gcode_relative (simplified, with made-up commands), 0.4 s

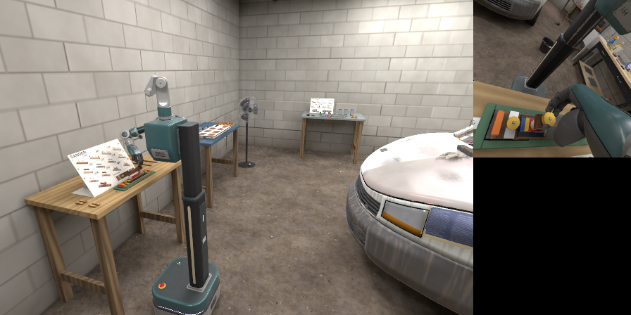R 452 -214 112, -1 0 -100, -92 39 1, 19, tips 15 30 124, 23 64 125, 6 65 125, -10 40 62, -21 40 56. Base. Camera -759 1225 768, 29 -90 -33, -95 -30 0

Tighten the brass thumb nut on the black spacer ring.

G91 G1 X-1.0 Y-0.8 Z0.3 A-0.1 B0.0 C-46.9 S4.2
M100 (ring) 0.1 0.5 -2.9
M100 (little) -0.5 0.6 -2.4
